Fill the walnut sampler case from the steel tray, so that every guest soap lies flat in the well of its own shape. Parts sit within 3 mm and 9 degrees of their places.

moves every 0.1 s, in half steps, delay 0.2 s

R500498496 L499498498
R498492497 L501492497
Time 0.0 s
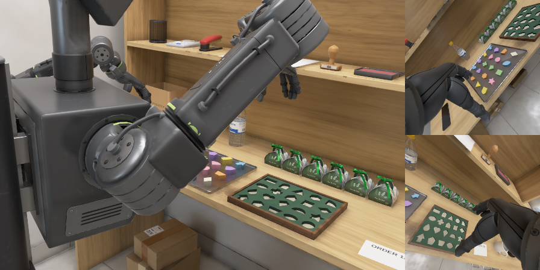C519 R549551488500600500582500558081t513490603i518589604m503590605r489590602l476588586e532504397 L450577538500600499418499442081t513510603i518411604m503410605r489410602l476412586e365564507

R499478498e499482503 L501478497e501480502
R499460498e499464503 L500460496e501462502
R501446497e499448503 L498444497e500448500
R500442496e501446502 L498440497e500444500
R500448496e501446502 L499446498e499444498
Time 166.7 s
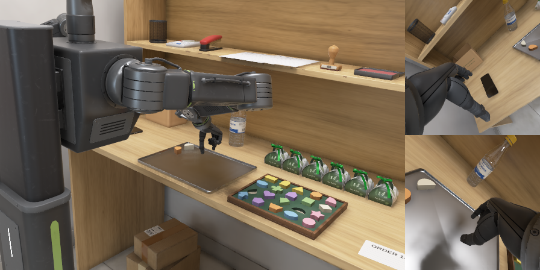C519 R506621570499600499574501567028t513511605i512567605m505536562r492534555l482533550e531549496 L402565606500600499434499425081t513510603i518411604m503410605r489410602l476412586e327552556

R386510583502528499500e369538593
R413514561502522499500e393536563
R442516540502514499500e421526540
R471514519
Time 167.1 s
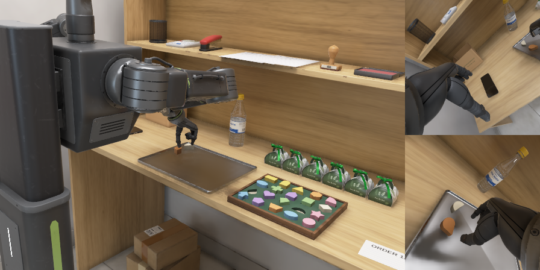C519 R487623584500600499584500554028t513511605i512567605m505536562r492534555l482533550e510553514 L402565606500600499434499425081t513510603i518411604m503410605r489410602l476412586e327552556

hold
R497502499
hold
hold
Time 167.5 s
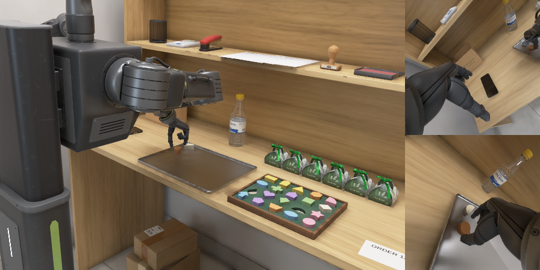C519 R483625587500600500585500552028t513511605i512567605m505536562r492534555l482533550e505555516 L402565606500600499434499425081t513510603i518411604m503410605r489410602l476412586e327552556

hold
hold
hold
R502498496
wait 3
R501512497t500503500i500497500
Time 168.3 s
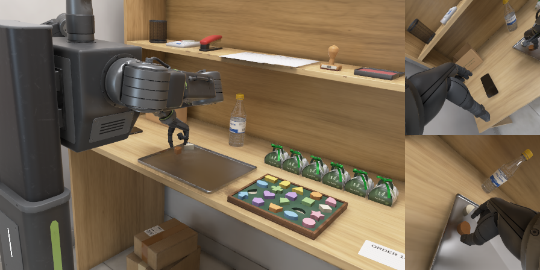C519 R483625587500600500585500552028t513511605i512567605m505536562r492534555l482533550e505555516 L402565606500600499434499425081t513510603i518411604m503410605r489410602l476412586e327552556

R501522497t500505500i500495500e494528497
R501526497t500505500i500495500e492532498
R501518497t500505500i500494500e495526496
Rt500505500i500494500
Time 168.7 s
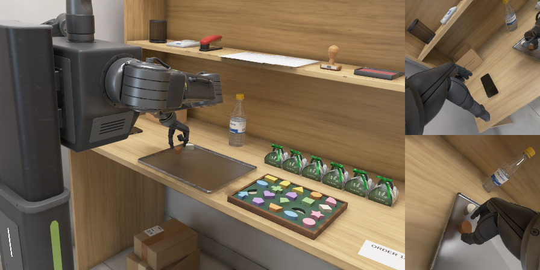C519 R483627587500600500585500552022t513515605i513563606m505536562r492534555l482533550e505558516 L402565606500600499434499425081t513510603i518411604m503410605r489410602l476412586e327552556

R499504498t500505500i500494500
Rt500505500i500494500
Rt500501500i500498500
Rt500505498i501494498
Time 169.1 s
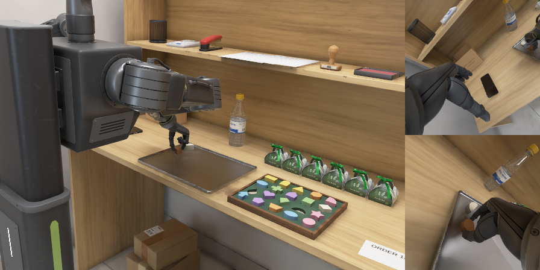C519 R483629587500600500585500552014t513520605i512557606m505536562r492534555l482533550e505560515 L402565606500600499434499425081t513510603i518411604m503410605r489410602l476412586e327552556

R501496497t500508498i501492498m500500497r500500497l500500498
R501484497t500509498i501492498l501500498e500486504
R502468496l501500498e508468502
R506456490500494500500m500500497r500500498l501500498e519456501
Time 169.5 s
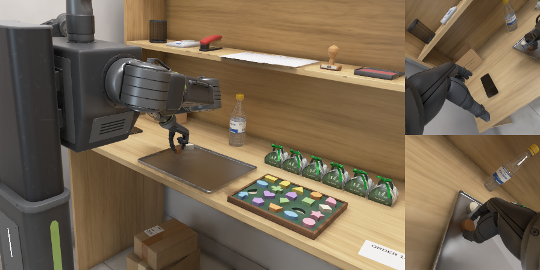C519 R483628587500600500585500552013t512520604i513556605m505536560r492534553l482533548e505559515 L402565606500600499434499425081t513510603i518411604m503410605r489410602l476412586e327552556

R514452480500486500500t501508498i501492498r500500498l500500498e540458486
R528458461500466500500
R547470441500448500500m500500498r500501498l500501498
R563480421498430501500
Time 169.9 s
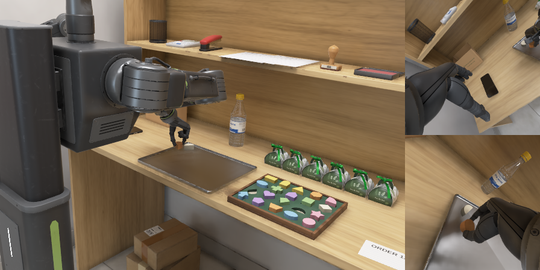C519 R485621585500600500581499558013t512521604i513556605m505537557r492534551l482533546e511553514 L402565606500600499434499425081t513510603i518411604m503410605r489410602l476412586e327552556

R570486409498420501500
R573490401498414501500
R572490400499414503500
R573492399499412503500e591456365
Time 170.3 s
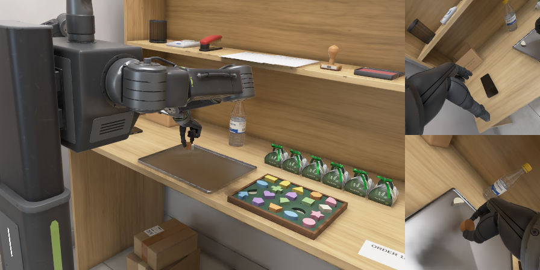C519 R496619572501600500551499586013t513521604i513556605m505537555r492535549l482534545e530547498 L402565606500600499434499425081t513510603i518411604m503410605r489410602l476412586e327552556

R574494400498412501500e569446371 Le501500502
R574496400498412501500
R574498403498414501500e533432403
R565498415499426503500e519432425
